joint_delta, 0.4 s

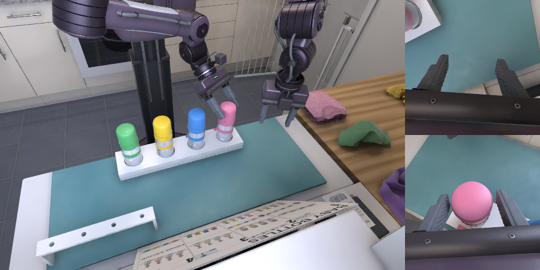R joints 95 -5 -109 110 -64 -47 -9, 399 151 170, 61 35 -71, 50 -87 1, 64. L joints 117 43 -129 99 -67 16 112, 500 256 183, 0 0 -100, 50 87 0, 64. Torso joints 772. Base. Camera 905 -138 670, -63 26 -73, 35 94 3

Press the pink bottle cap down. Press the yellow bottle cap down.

R514502519510477514515500 L499500500501501498501500 T502 B500500500
